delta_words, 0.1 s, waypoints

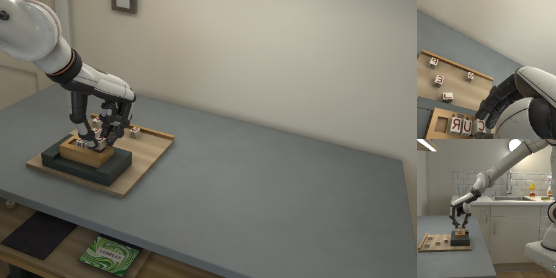R -187 443 733, 2 100 1, 65 -2 76, 15, tips 21 47 176, 34 85 179, 9 82 176, -14 61 79, -31 60 72. Camera 539, 5 50 87, 99 -10 0

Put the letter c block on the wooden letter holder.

R down 6 tipaway 0 close 14t501507498i499493497m500501500r499500500l501500501
